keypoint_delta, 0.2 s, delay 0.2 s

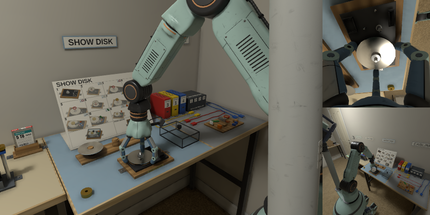R -76 427 645, 0 100 0, -5 0 -100, 96, tips 0 -58 147, 48 28 147, -48 27 147. Base. Camera 464, 0 35 94, 100 0 0

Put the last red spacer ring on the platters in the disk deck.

R500487500501501505501501496t500500500i502500500m499501500 B500500500
